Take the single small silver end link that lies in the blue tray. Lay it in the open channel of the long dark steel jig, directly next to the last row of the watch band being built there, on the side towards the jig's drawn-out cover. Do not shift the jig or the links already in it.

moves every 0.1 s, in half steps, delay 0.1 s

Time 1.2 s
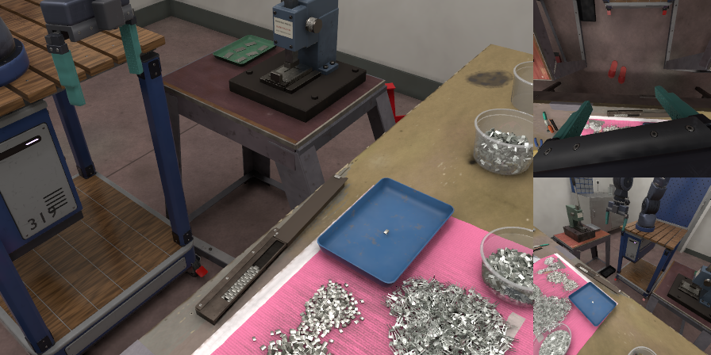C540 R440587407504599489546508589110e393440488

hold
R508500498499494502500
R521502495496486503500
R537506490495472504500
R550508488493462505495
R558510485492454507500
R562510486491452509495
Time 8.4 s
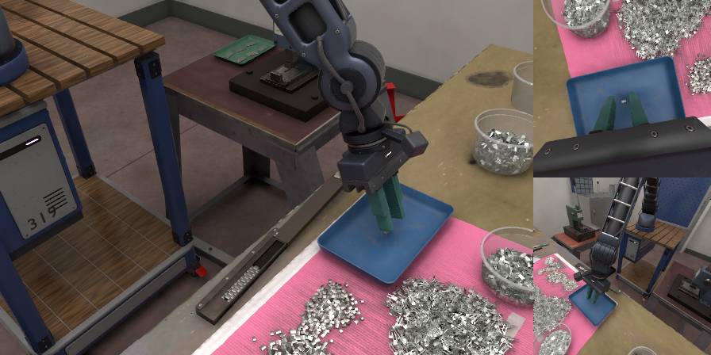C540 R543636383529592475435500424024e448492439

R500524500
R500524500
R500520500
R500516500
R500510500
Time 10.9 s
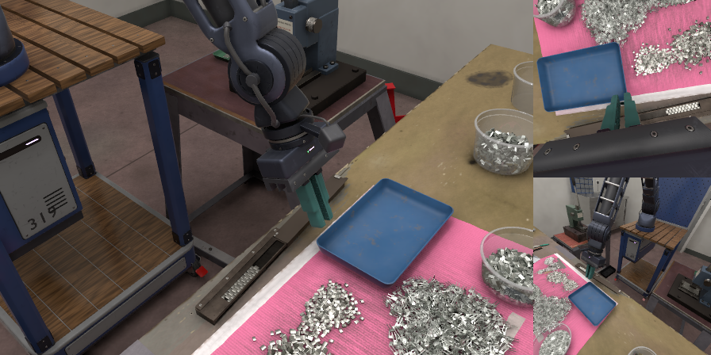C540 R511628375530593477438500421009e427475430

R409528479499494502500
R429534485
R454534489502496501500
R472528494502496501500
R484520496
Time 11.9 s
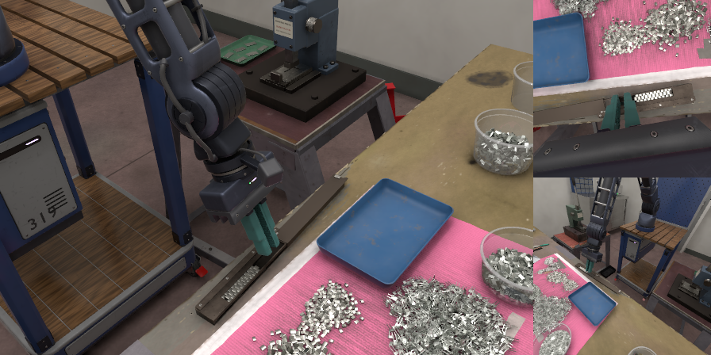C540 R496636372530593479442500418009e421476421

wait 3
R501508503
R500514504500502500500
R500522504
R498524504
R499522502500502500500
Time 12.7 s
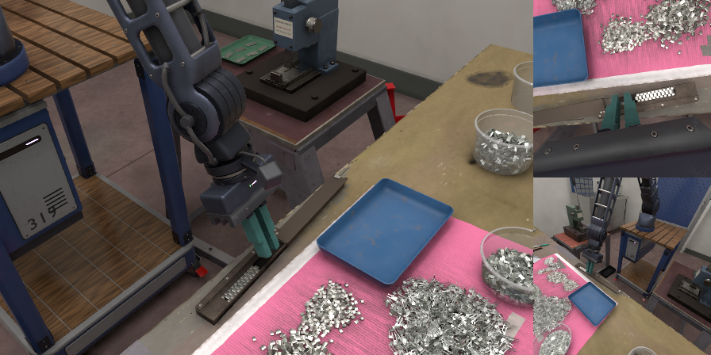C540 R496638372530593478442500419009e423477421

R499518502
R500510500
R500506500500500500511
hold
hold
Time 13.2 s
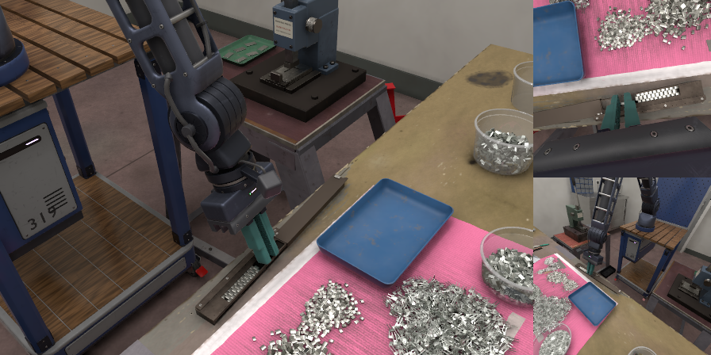C540 R496641372530593478441500419009e425479421

hold
hold
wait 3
R500500500495504504500
R500498500489506508500
R498498499484508512500
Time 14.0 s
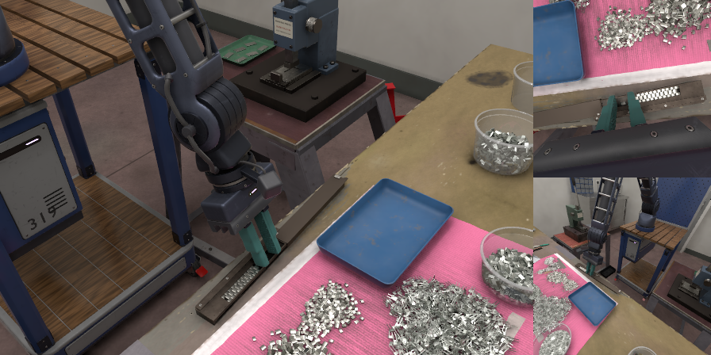C540 R496641372529593477441499420020e428479425

R496496495484508512500
R492496489486506509500
R488496484490504506500
R486498484
R486498484
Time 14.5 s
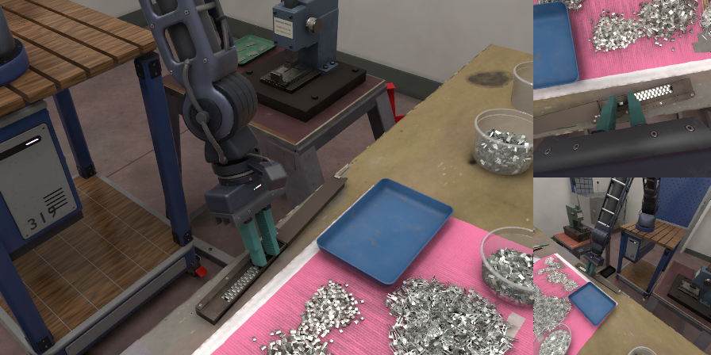C540 R495640371522592468438488423020e437480438

R490500485
R492500489
R495500493
hold
hold
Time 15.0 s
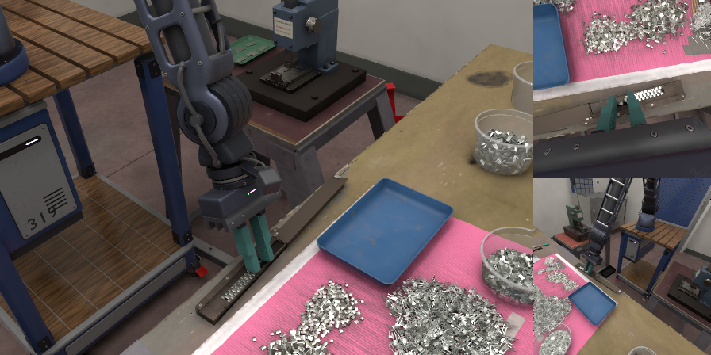C540 R493640368522592467438487423020e436480436

hold
R502490501503500499500
R503480504504498497500
R501458507506498497500
R497438514507496495540
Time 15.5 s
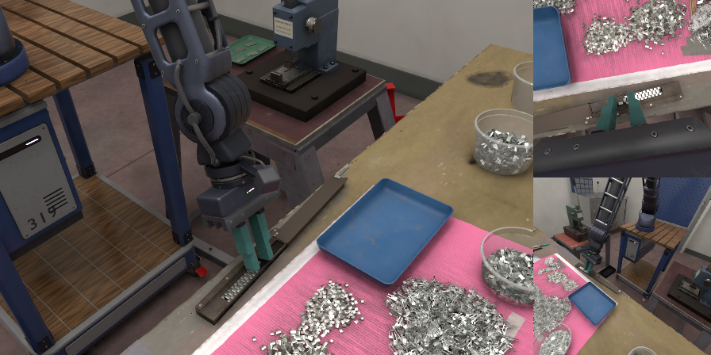C540 R493638369523592469438489422020e433477434

R486420518508496493540
R479412523508496493540
R472414526510496494540
R472420526510496494540
R475436521507496495540
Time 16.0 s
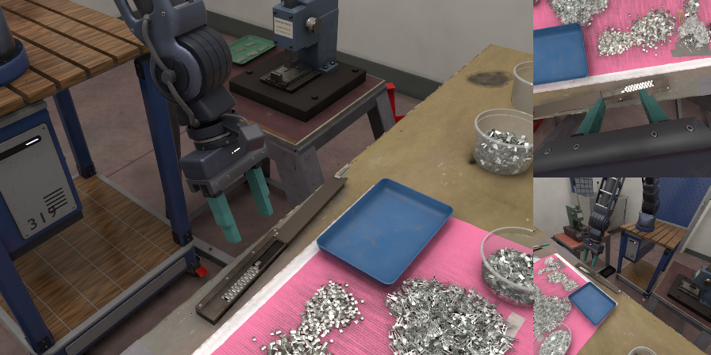C540 R489621373527593475440496420080e415464431

R484454514507496495529e432468479
R491474509e456484481
Re474494484
hold
hold
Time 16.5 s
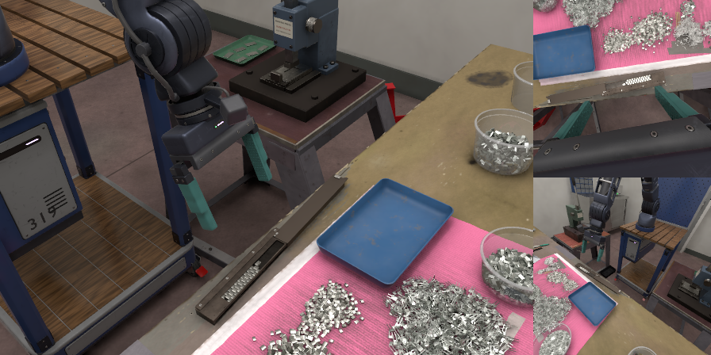C540 R487615375530593478441500419109e406460429

hold
hold
hold
hold
hold
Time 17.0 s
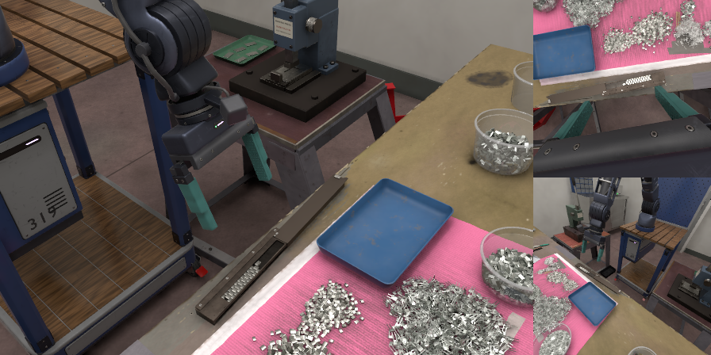C540 R487615375530593478441500419109e406460428

hold
hold
hold
hold
hold
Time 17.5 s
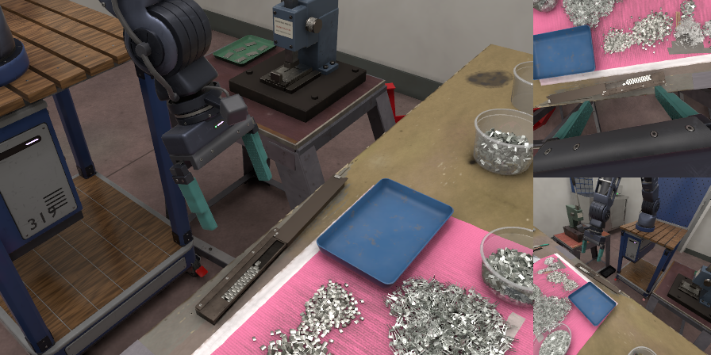C540 R487615375530593478441500419109e406460428

done
